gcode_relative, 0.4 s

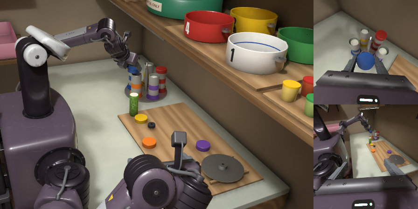R 254 -321 327, 21 91 -36, 98 -22 0, 110. L 536 498 165, 57 40 -72, 58 -81 1, 53. Base. Camera -41 -868 827, 40 77 -50, 90 -43 5

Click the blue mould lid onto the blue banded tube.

T1 G91 G1 X0.2 Y0.4 Z0.1
T2 G91 G1 X34.0 Y78.5 Z-2.4 A0.2 B-0.3 C12.3 S43.1
